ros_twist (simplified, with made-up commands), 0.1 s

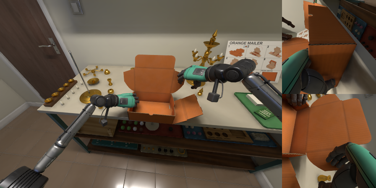R 589 -173 985, 52 -12 -85, 47 87 17, 47, tips 15 16 124, 21 77 125, 4 78 126, -13 78 122, -28 81 109. L 556 115 848, 71 -9 -70, 3 100 -9, 5, tips 14 -36 124, 21 -55 124, 4 -56 125, -12 -58 122, -27 -59 109. Base. Head 7 33. Camera 150 11 1287, 74 10 -66, 11 -99 -2

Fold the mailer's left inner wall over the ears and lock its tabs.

right_twist: {linear: {x: -0.140, y: -0.105, z: 0.009}, angular: {x: 0.23, y: 0.31, z: 0.61}}
right_gripper: {position: 0.047}
right_thumb: {thumb_x: 0.000, thumb_y: 0.000, thumb_z: 0.000}
right_index: {index_x: 0.000, index_y: 0.000, index_z: 0.000}
right_middle: {middle_x: 0.000, middle_y: 0.000, middle_z: 0.000}
right_ring: {ring_x: 0.000, ring_y: 0.000, ring_z: 0.000}
right_little: {little_x: 0.000, little_y: 0.000, little_z: 0.000}
left_twist: {linear: {x: 0.000, y: 0.000, z: 0.000}, angular: {x: 0.00, y: 0.00, z: 0.00}}
left_gripper: {position: 0.000}
left_thumb: {thumb_x: 0.000, thumb_y: 0.000, thumb_z: 0.000}
left_index: {index_x: 0.000, index_y: 0.000, index_z: 0.000}
left_middle: {middle_x: 0.000, middle_y: 0.000, middle_z: 0.000}
left_ring: {ring_x: 0.000, ring_y: 0.000, ring_z: 0.000}
left_little: {little_x: 0.005, little_y: -0.013, little_z: -0.004}
cmd_vel: {linear: {x: 0.000, y: 0.000}, angular: {z: 0.00}}
head: {pan: 0.00, tilt: 0.00}
